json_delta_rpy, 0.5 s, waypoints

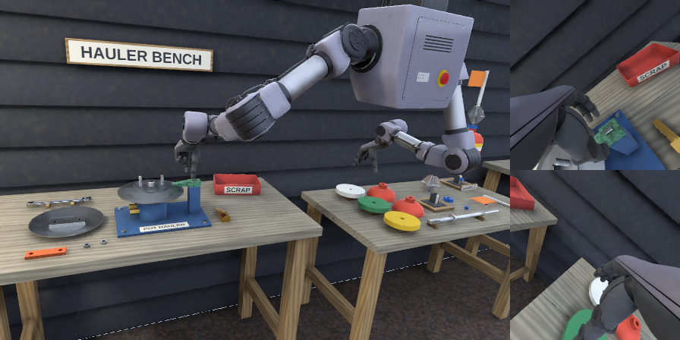R 330 -290 143, 0 0 -100, 100 0 0, 96, tips 15 -12 123, 26 105 124, 5 106 125, -16 106 122, -40 102 103. L 418 503 169, 0 0 -100, -99 16 0, 48, tips 15 -16 124, 23 -78 125, 5 -78 125, -11 -40 66, -27 -38 60. Base. Camera -710 929 580, 81 -50 -31, -50 -86 8

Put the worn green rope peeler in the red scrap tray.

{"right": {"position": {"x": -0.1, "y": 0.1, "z": 0.2}}, "left": {"position": {"x": -0.4, "y": -4.1, "z": -34.5}, "rotation": {"roll": -0.1, "pitch": 0.5, "yaw": 0.0}, "grip": 0.51, "thumb": {"thumb_x": 0.6, "thumb_y": 0.9, "thumb_z": 0.3}, "index": {"index_x": 0.1, "index_y": -0.5, "index_z": 0.4}, "middle": {"middle_x": 0.0, "middle_y": 0.1, "middle_z": 0.2}, "ring": {"ring_x": 0.0, "ring_y": -0.3, "ring_z": 0.4}, "little": {"little_x": 0.0, "little_y": 0.0, "little_z": 0.6}}, "base": {"forward": 0.0, "left": 0.2, "turn_left": 0.0}}
